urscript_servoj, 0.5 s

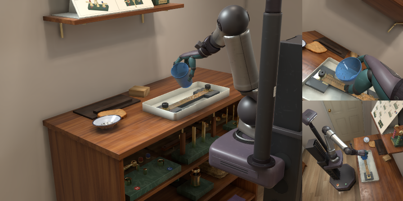R joints -69 18 -111 118 -107 -56 105, 464 -91 159, 20 19 -96, 98 1 20, 65, tips 16 9 124, 23 89 126, 6 89 125, -10 43 56, -22 42 51. Torso joints 506. Base. Camera -575 1205 642, 65 -68 -34, -73 -68 -3
servoj([-1.1984, 0.3178, -1.9343, 2.0589, -1.8725, -0.9747, 1.8388])
rq_move(82)
set_thumb([0.016, 0.009, 0.124])
set_index([0.023, 0.089, 0.126])
set_middle([0.006, 0.089, 0.125])
set_ring([-0.010, 0.043, 0.056])
set_little([-0.022, 0.042, 0.051])
set_torso([0.506])
set_base([0.000, 0.000, 0.0000])

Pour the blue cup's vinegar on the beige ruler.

servoj([-1.3543, 0.2413, -1.8265, 2.2283, -1.6359, -1.0464, 2.0394])
rq_move(121)
set_thumb([0.016, 0.023, 0.123])
set_index([0.023, 0.084, 0.125])
set_middle([0.006, 0.081, 0.124])
set_little([-0.021, 0.041, 0.051])
set_torso([0.505])
